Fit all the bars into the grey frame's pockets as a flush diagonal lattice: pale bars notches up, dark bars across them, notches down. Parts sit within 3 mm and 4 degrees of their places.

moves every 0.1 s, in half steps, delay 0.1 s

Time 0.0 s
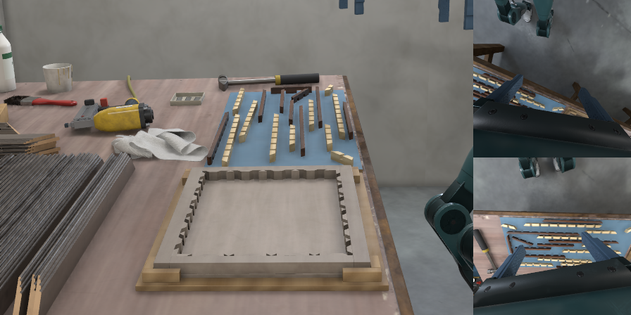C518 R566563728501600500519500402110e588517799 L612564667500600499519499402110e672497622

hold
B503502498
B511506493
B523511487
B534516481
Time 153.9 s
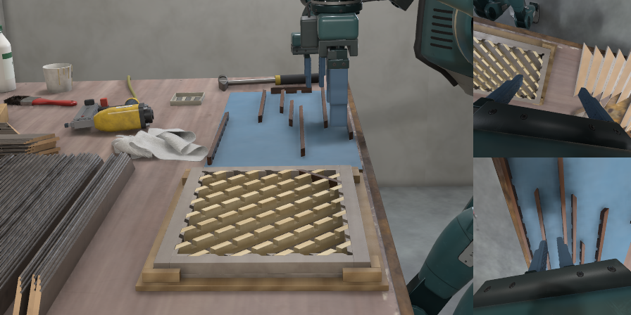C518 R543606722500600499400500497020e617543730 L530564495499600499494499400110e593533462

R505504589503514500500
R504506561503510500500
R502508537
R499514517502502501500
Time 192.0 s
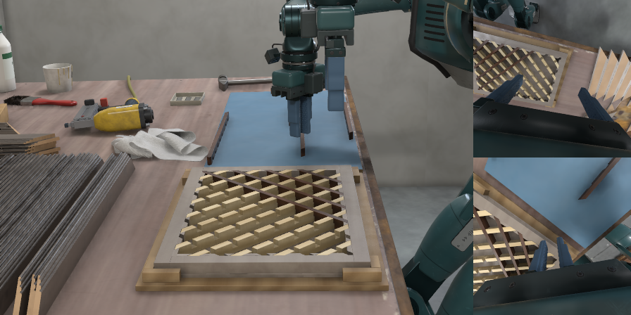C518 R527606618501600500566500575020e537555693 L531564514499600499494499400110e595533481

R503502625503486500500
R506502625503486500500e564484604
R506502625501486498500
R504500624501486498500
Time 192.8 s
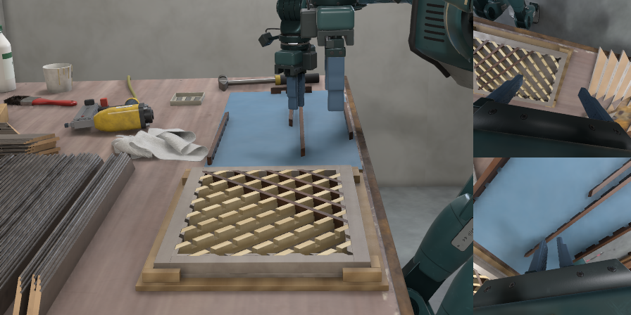C518 R529606673501600500548500588020e568551736 L531564514499600499494499400110e595533481

R504500624502486501500
R504500624501486498500
R504500624501486498500
R505500622500486500500
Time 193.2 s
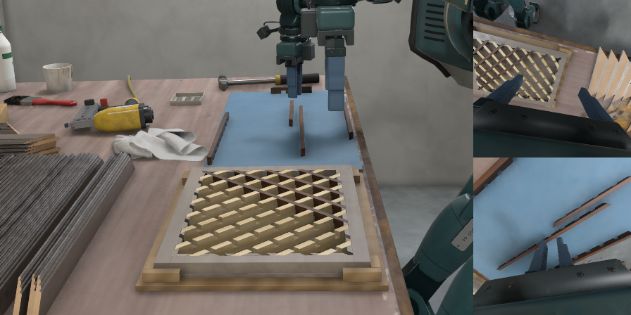C518 R529606700501600500539500592020e588548746 L531564514499600499494499400110e595533481

R504500624502486501500
R504500624502484501500
R505500622500484500500
R505498622500486500500
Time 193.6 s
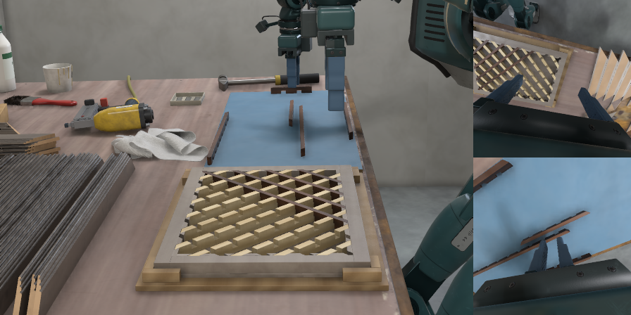C518 R530606727500600500529500596020e602546749 L531564514499600499494499400110e595533481

R504498624503486500500
R504500624503486500500
R504502621500486500500
R504500621500486500500
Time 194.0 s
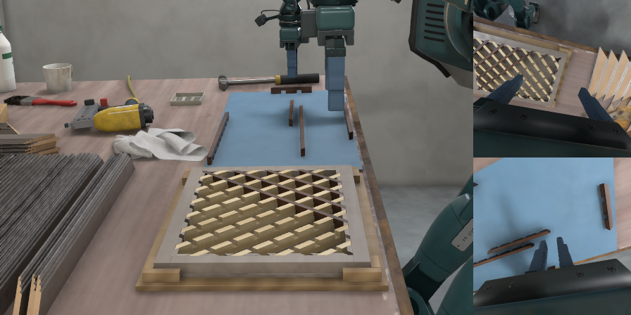C518 R531606754501600500518500598020e606545749 L531564514499600499494499400110e595533481

R504500621502484501500e471502498
R504502614502486501500e461500495 Le499500502
R501504601501488498500
R499502577503490500500
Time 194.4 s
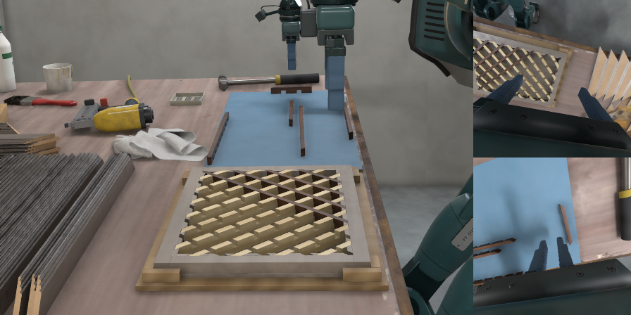C518 R532606780500600499508501600020e600545749 L531564514499600499494499400110e595533481

R500504550502494501500
R499510527502496501500
R497518510
R498520503
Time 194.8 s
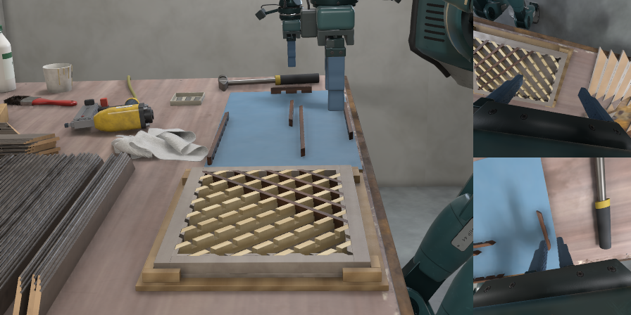C518 R532608792500600500503500600020e592547747 L531564514499600499494499400110e595533481

R498518499
R498512499
R498506499
R498504499
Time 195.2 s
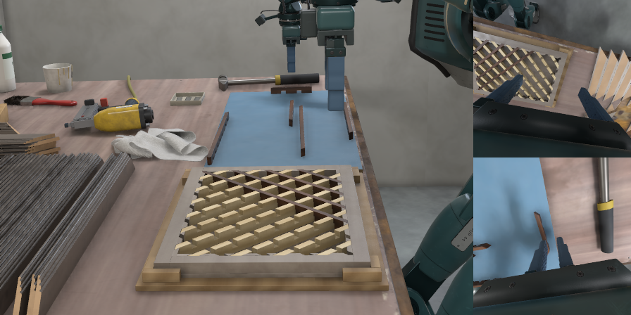C518 R532611793500600500503500600020e591548747 L531564514499600499494499400110e595533481

R500502500
hold
hold
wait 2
R499508484
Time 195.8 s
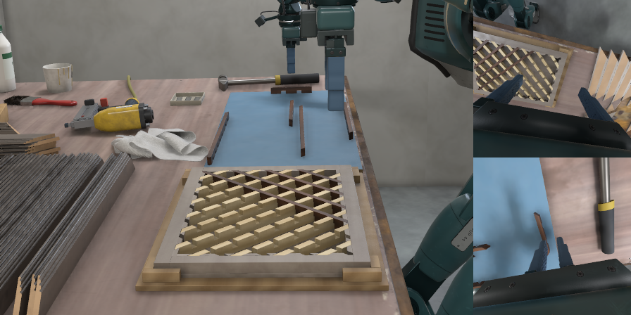C518 R532612793500600500503500600020e591548747 L531564514499600499494499400110e595533481

R497516470498500499500
R498528473
R498538483
R500544493
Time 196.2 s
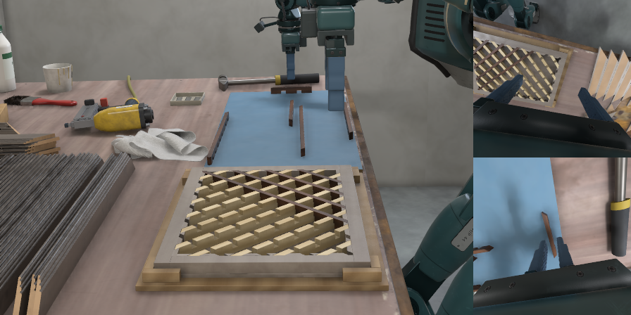C518 R531616788501600500503500600020e593548747 L531564514499600499494499400110e595533481

R500542497
R500530500
R500518500
R500508500
